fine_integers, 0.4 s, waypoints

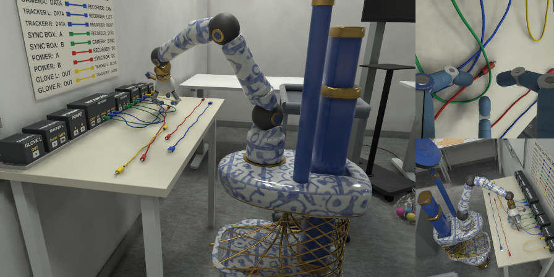R 505 -209 840, 10 -55 -83, -79 -55 27, 37, tips 0 -26 133, 23 13 133, -23 13 133. Base. Camera 74 1070 1156, 18 -92 -35, -98 -19 1
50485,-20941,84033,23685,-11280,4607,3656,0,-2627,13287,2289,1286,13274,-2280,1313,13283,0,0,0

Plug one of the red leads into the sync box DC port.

51108,-24544,83640,23697,-11269,4608,2389,0,-2014,13286,1707,1015,13272,-1678,954,13286,5,-1,0
